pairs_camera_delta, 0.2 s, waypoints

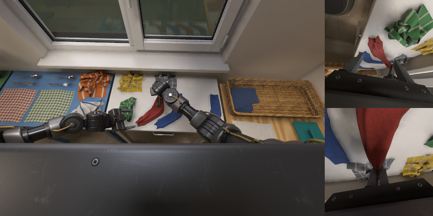R -20 -103 865, -7 -2 100, -99 13 -6, 6. L -181 61 751, 55 -1 84, -29 -94 18, 86. Base. Head 0 64. Camera 1604, 0 -44 -90

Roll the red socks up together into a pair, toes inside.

R: position x=-1 y=-5 z=-16 rotation rx=+1.2 ry=-0.7 rz=-0.5 grip=-1 | L: position x=-4 y=-5 z=-6 rotation rx=+5.2 ry=+2.2 rz=+4.0 | base forward=+0 left=+0 turn_left=+0.0
